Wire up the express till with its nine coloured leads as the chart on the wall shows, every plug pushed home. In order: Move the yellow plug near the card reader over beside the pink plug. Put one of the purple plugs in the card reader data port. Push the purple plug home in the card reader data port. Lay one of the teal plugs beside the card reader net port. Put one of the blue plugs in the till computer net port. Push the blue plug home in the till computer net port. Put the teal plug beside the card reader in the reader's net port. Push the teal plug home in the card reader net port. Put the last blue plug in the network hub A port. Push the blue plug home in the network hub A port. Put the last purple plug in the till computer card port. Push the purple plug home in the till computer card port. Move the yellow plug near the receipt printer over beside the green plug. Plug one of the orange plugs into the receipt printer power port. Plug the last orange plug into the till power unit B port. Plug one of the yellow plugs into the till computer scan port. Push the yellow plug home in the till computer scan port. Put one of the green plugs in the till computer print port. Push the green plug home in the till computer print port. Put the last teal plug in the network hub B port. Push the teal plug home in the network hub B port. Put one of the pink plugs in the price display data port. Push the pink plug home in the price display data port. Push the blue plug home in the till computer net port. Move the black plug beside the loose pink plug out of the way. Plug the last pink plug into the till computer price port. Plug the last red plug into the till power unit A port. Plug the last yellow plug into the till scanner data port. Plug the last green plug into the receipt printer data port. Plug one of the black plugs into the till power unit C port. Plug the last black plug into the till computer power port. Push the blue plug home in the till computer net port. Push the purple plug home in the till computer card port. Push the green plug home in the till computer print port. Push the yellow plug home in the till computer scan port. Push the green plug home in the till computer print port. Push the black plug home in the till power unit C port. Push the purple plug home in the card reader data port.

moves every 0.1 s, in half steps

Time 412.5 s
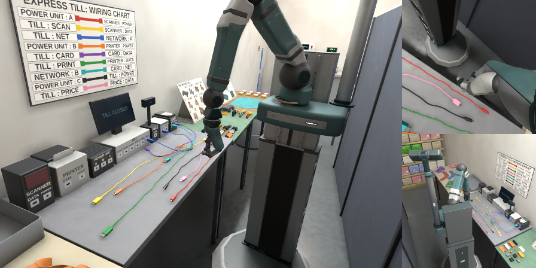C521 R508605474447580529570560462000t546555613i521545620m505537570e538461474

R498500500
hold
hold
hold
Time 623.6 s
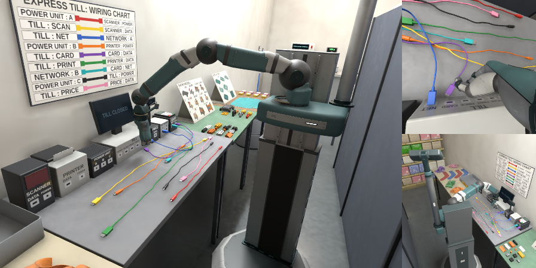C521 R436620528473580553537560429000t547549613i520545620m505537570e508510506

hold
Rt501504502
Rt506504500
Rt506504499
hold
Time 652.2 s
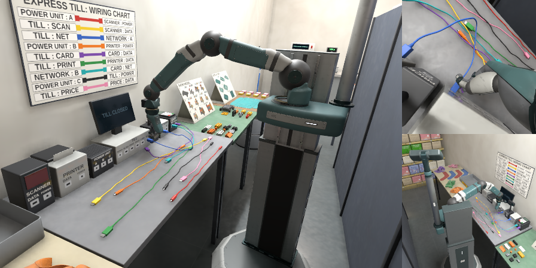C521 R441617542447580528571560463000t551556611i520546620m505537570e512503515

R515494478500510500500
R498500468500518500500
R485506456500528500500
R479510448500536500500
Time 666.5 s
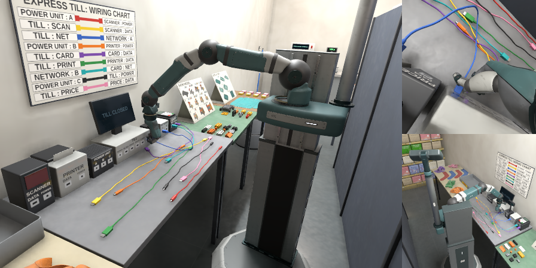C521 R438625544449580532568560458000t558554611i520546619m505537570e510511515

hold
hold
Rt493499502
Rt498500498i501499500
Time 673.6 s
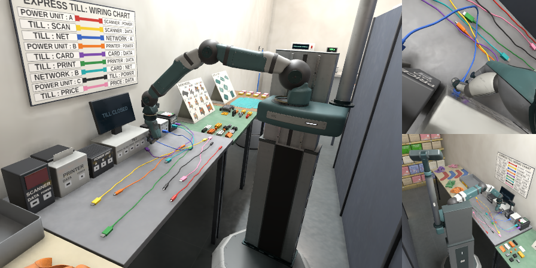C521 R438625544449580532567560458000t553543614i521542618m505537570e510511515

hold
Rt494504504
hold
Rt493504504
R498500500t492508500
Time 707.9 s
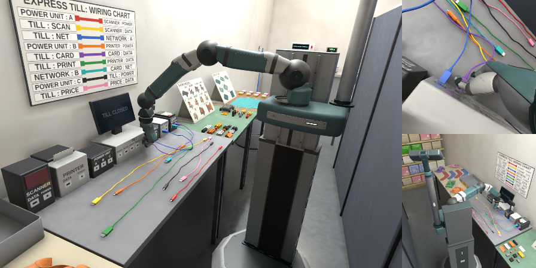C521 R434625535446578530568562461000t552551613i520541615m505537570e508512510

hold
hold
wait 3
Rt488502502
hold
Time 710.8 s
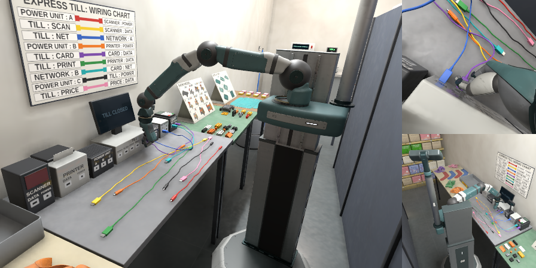C521 R433625535446578531568562460000t551551613i520541615m505537570e508512510

hold
R492502502
hold
hold
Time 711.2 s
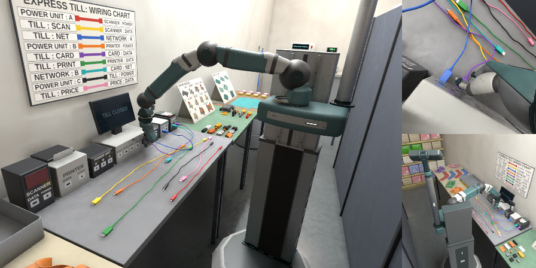C521 R433625535446578531568562460000t551551612i520541615m505537570e508513510

R492500500
R490500500
hold
hold
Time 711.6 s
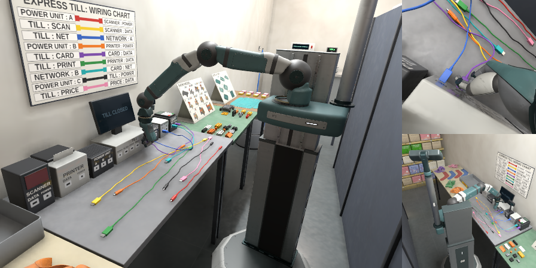C521 R433625535446578531568562460000t551552612i520541616m505537570e508513510

R491502504
R491502506
R491502506
hold
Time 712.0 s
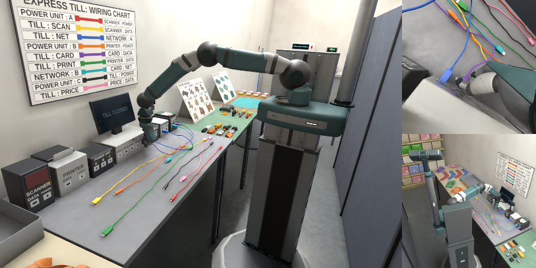C521 R433625535446578531568562460000t551552612i520541616m505537570e508513510

R488500503
R488500501
R488502501
hold
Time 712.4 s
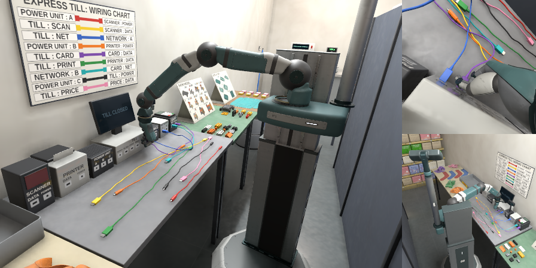C521 R433625535446578531568562460000t551552612i520542616m505537570e508513510

R489502505
R489502507
R489502507
hold
hold
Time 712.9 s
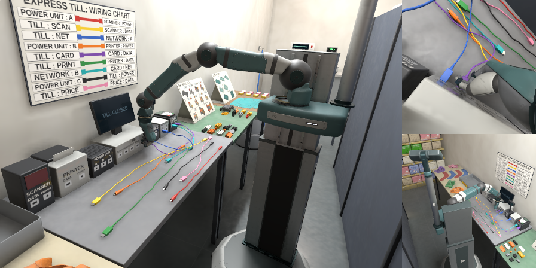C521 R433625535446578531568562460000t551552612i520542616m505537570e508513510

R488502503
hold
hold
R488502501
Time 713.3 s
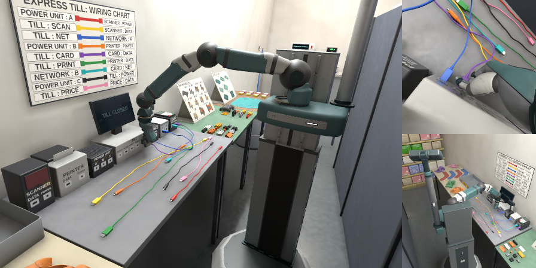C521 R433625535446578531568562460000t551553612i520542616m505537570e508514510

hold
hold
hold
R489500505
R490500509
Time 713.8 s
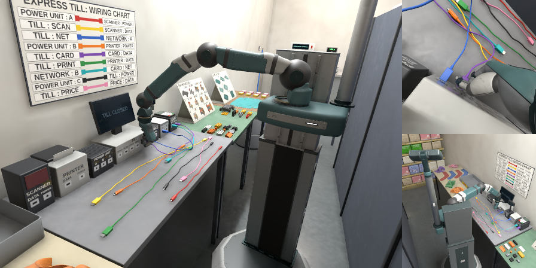C521 R433625535446578531568562460000t551553611i520542616m505537570e508514510

R490502509
R489502507
R488502503
R485502500
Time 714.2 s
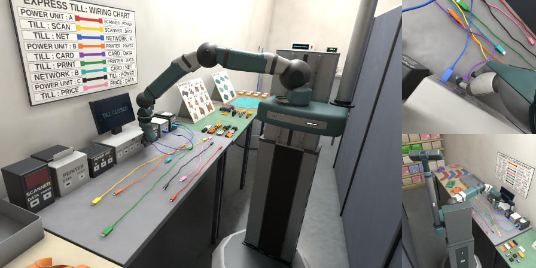C521 R433625535446578531568562460000t551553611i520542616m505537570e508514510

hold
hold
R489500507
R490500509
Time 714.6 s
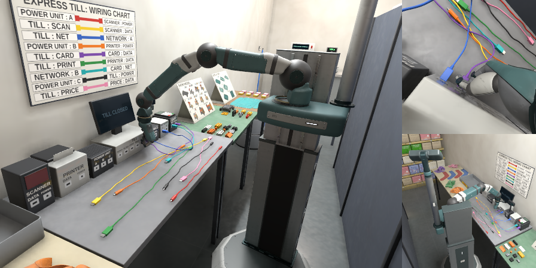C521 R432625535446579531568562460000t551554611i520542616m505537570e508514510

R490502509
hold
R489502505
R488502503
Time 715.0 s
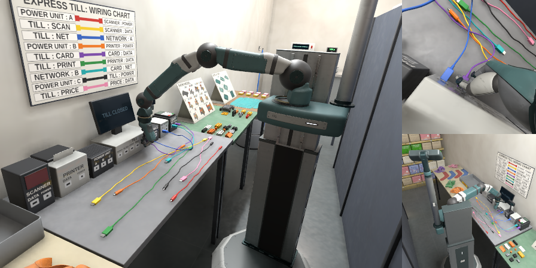C521 R432625535446578531568562460000t551554611i520542616m505537570e508514510

hold
hold
R490500502
R492500502
R494502501
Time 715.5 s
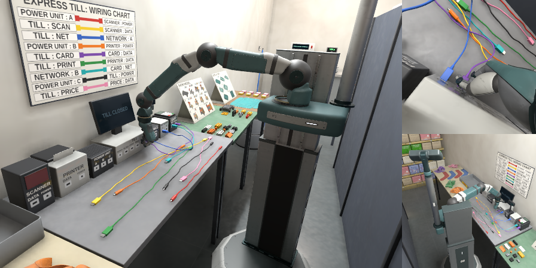C521 R432625535446578531568562460000t551554611i520542616m505537570e508514510

hold
R496502501
hold
hold
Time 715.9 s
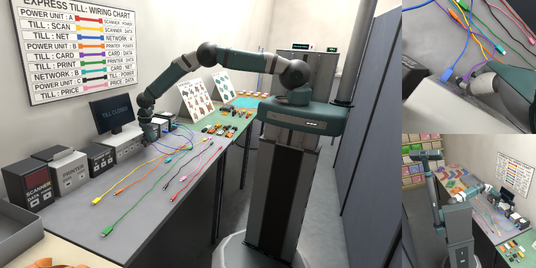C521 R433625535446578531568562460000t551553612i520541615m505537570e508513510

R496500501
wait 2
Rt505501498
hold
Rt505501498
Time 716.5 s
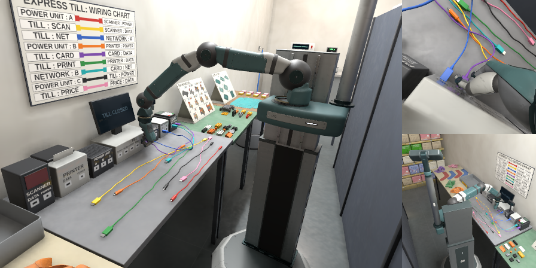C521 R433625535446578531568562461000t553553611i520541615m505537570e508513510

Rt505501497
Rt507502496
Rt508502495
hold
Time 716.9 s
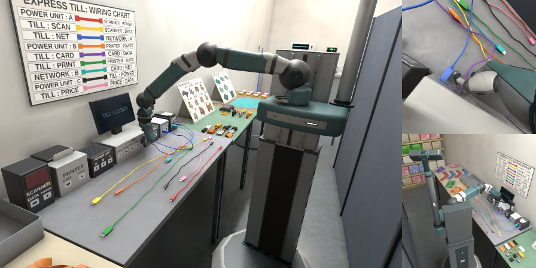C521 R432625535446578530568562461000t561555607i520540615m505537570e508513510

hold
hold
R503500497
R508498492t501500500
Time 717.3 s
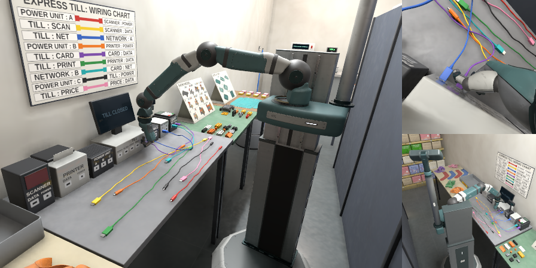C521 R433625535446578530568562461000t564556604i520539614m505537570e508513510

R518498489500500498500t499501500
R526498489499500496500t498501501
R531498490
R531500492500500498500
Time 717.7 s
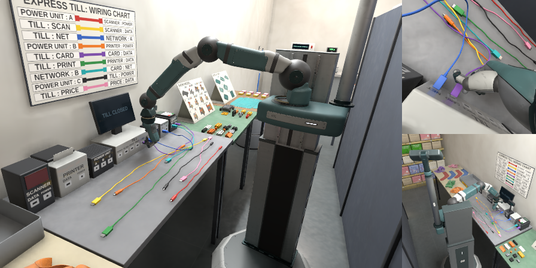C521 R437625533447579530569561460000t563557605i520539614m505537570e509508509

R528498497500500498500t499500500
R525498502
R513498503500500498500
R504500501
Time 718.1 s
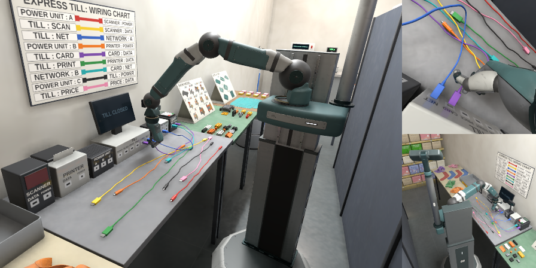C521 R442625532448580530569560460000t562557605i520539614m505537570e510504510

hold
hold
Rt495498505i500506505
Rt492496508
hold
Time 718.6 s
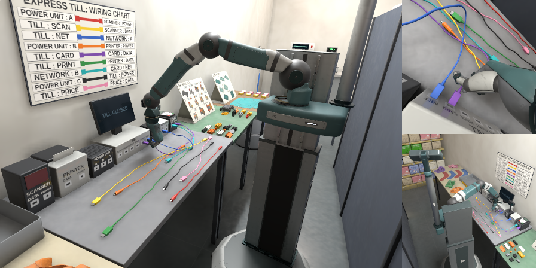C521 R442625532448580530569560460000t558555609i520543618m505537570e510504510

hold
hold
hold
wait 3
R497502503
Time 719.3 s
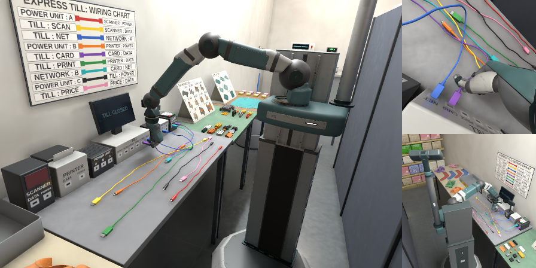C521 R442625532448580530569560460000t554553613i520545619m505537570e510504510

R493502504
R495502503
hold
R500500500
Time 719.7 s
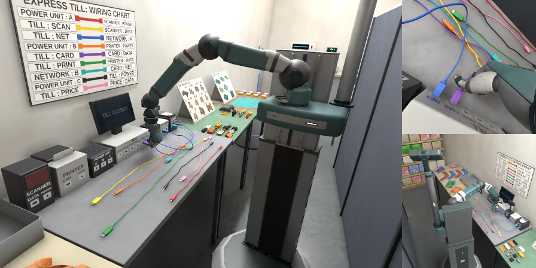C521 R441625533448580530569560460000t554553613i520545619m505537570e510506510

hold
hold
R496500501
R495500503
R494500501
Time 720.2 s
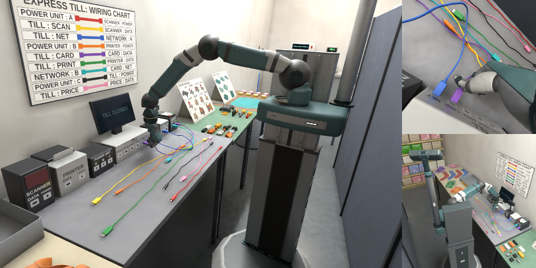C521 R441625533448580530569560460000t554553613i520545619m505537570e510506510

R494498501i501501501
R490496500
R488496503i501499500
R486496503i500495498
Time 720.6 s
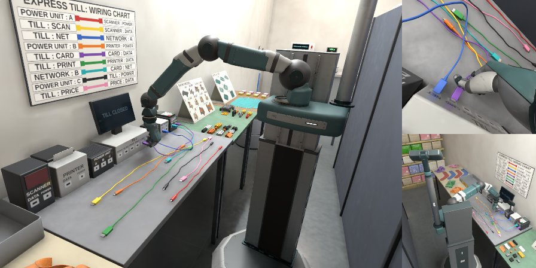C521 R439625533448580530570560460000t554553613i522550622m505537570e509507510

R485496506i499491496
R484498508i498486492
R482498511i497481489
R480498511i498476485
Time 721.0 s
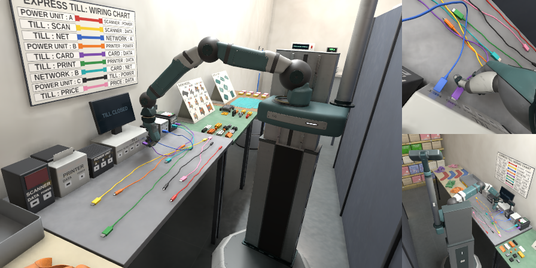C521 R439624533449581530570559460000t554553613i520551622m505537570e509509510

R478496512i500476484
Ri499477484
Ri498477483
R480496511i497478484
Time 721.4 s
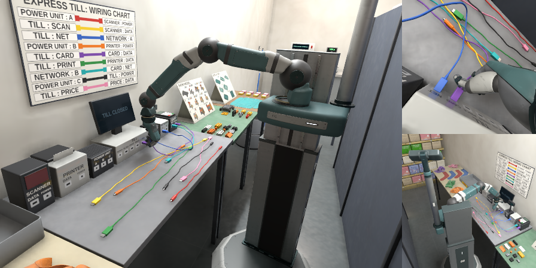C521 R439625533450581530570559460000t554553613i521546619m505537570e509509510

Ri496480486
Ri496481487
Ri496481488
Ri497482490
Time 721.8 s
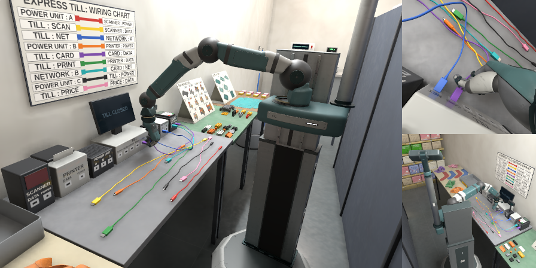C521 R439624533449581530570559460000t554553613i522546620m505537570e509509510

R485496508i498482491
R494500501i499482490
R501502496i501481489
R504500493i502484488
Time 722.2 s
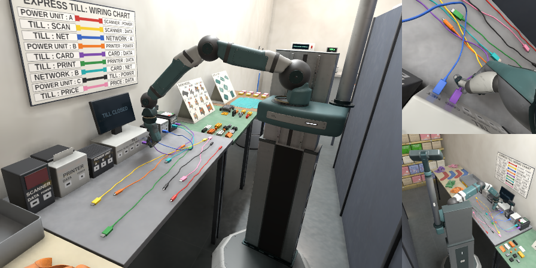C521 R440625533449580530570560460000t554553613i520538617m505537570e509507510

R506486490i501491491
R504470491i500503499
R512462491i499513508
R520454491i499513509
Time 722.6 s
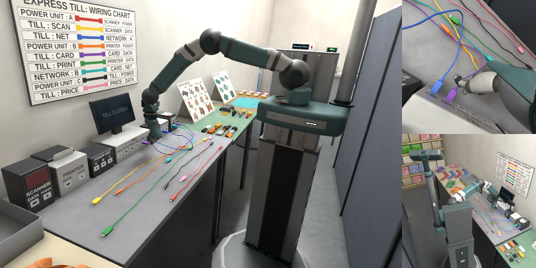C521 R442618531448580530569560460000t554553613i520538615m505537570e511501509

R531460490500504500500
R540470488500510500500i501505503
R547482482500516500500
R556492476500524498500
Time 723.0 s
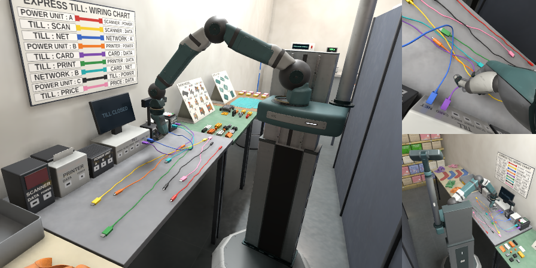C521 R451613528450580535565561454000t554553613i521545619m505537570e515490507

R555498474500538498500
R546500476500550500500
R531500482500560500500
R514500488500566498500
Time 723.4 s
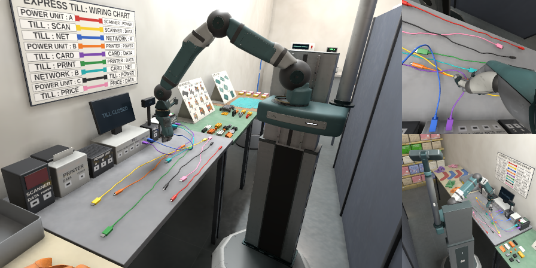C521 R460612524467580551543560433000t554553613i521545619m505537570e517485504

R504500493500574498500
R500500494500582500500
R499500496500588500500
R500500498500590500500
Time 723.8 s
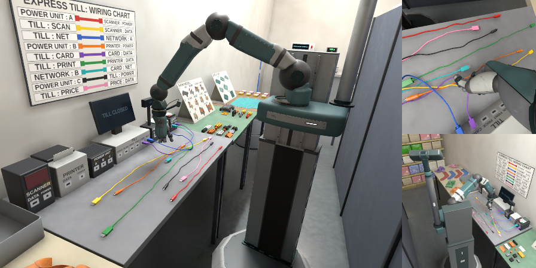C521 R462612523503580560496560420000t554553613i521545619m505537570e516487504

R500500498500592500500
R502500500500592500500
R502498501500590500500
R500498502500590500500
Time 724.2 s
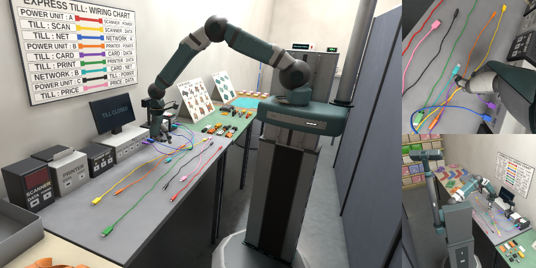C521 R463612522540580545447560440000t554553613i521545619m505537570e515489505

R503500503500590500500
R505500505500590500500
R505500505500590502500
R507500504500592502500
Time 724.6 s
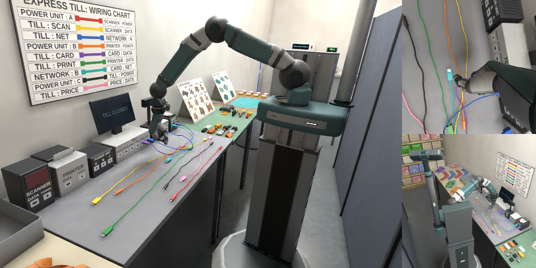C521 R465612522559580510421560486000t554553613i521545619m505537570e515490509

R507498504500592500500
R509498504500590500500
R510498506500590500500
R514500505500590500500
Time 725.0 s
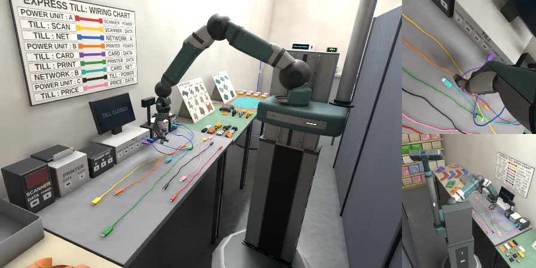C521 R467612521553580471430560539000t554553613i521545619m505537570e517487511

R517500502500590500500
R520500499500588500500
R526498496500582500500
R533498492500578500500
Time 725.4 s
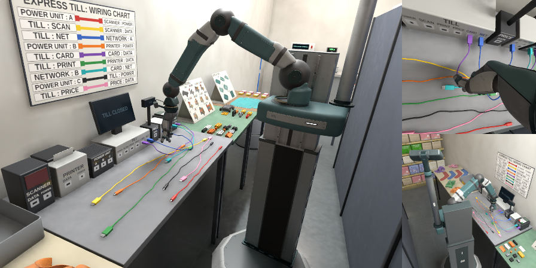C521 R471612520525580445467560573000t554553613i521545619m505537570e520483513

R539498490500576500500
R542498487500572500500
R538500486500560500500
R528500489500546500500
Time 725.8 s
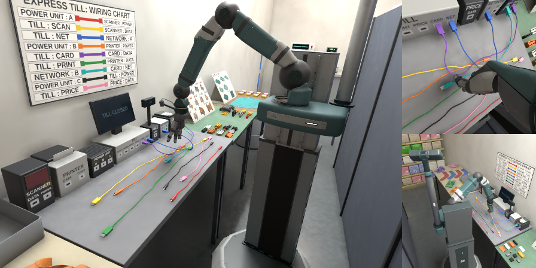C521 R478612517496580440505560580000t554553613i521545619m505537570e524477512

R515500494500528500500
R506500499500512498500
hold
R500500500
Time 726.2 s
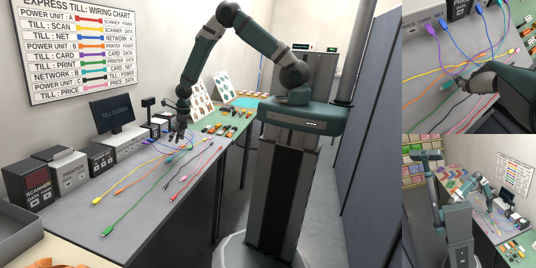C521 R479612517491580440512560579000t554553613i521545619m505537570e525475511

hold
B500500506
B500500520
B500500538
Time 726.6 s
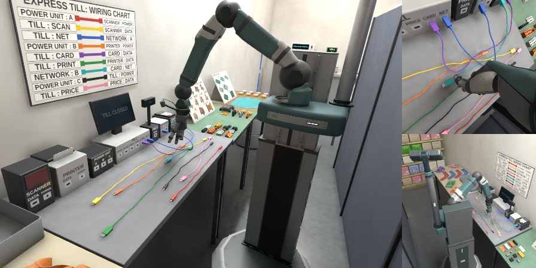C521 R479612514493580440510560579000t554553613i521545619m505537570e525476509

R501500498 B500500553
R501500496 B500500562
B500500566
B500500564
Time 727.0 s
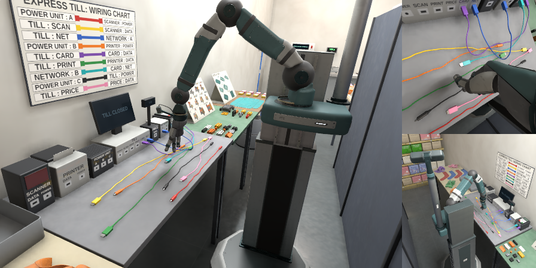C521 R479612490505580440494560580000t554553613i521545619m505537570e525476496

B500500556
B500500543
R499500502 B500500526
B501500509
